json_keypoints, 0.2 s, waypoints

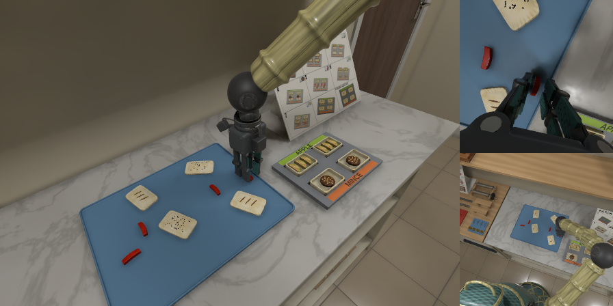R 707 -117 34, 0 1 -100, 13 -99 -1, 26. Base. Camera 333 173 499, 64 -41 -65, -57 -82 -6
{"arm": {"points": [706.7, -117.4, 154.0, 704.0, -93.6, 34.2, 710.0, -139.5, 33.9]}, "base": [0.0, 0.0, 0.000]}

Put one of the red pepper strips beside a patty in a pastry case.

{"arm": {"points": [705.1, -116.6, 148.4, 703.1, -93.6, 28.4, 708.7, -139.4, 28.4]}, "base": [0.0, 0.1, 0.000]}
